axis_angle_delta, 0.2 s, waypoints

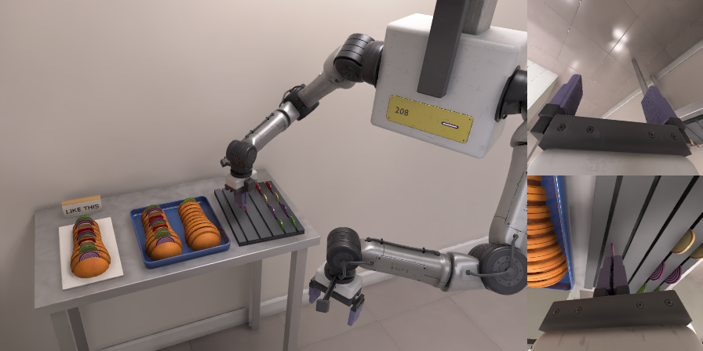R 223 -488 73, 0 0 -100, -100 9 0, 2. L 450 -4 106, 0 0 -100, 0 -100 0, 94. Camera 1164 311 917, -68 -51 -52, -62 78 4

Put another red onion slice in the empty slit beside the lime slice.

right position: 2.9 -3.9 0.9; rotation: 0.00 0.00 1.00 19.0; gripper: 0.4
left position: 0.0 0.1 0.0; rotation: 0.75 0.53 0.40 0.1
